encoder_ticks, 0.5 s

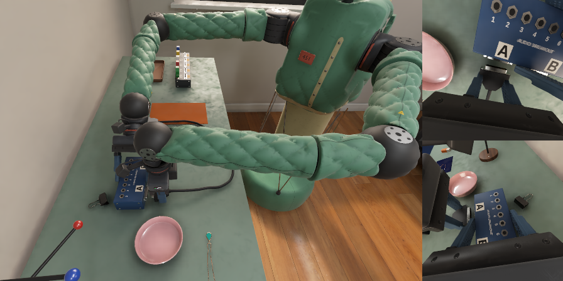R joints 88 49 -96 94 -97 32 5, 952 -193 845, 56 52 -64, 68 -73 0, 75. L joints 88 10 -91 68 -92 88 14, 920 -105 822, 0 0 -100, -69 -73 0, 39. Torso joints 527. Camera 1118 198 1377, -58 -42 -70, -64 77 6
3045,2606,955,3123,948,2412,2109,75,3049,2162,1015,2816,1005,3044,2208,39,527

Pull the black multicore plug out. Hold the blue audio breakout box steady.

3045,2606,956,3126,950,2412,2106,64,3049,2165,1014,2818,1005,3045,2174,29,527
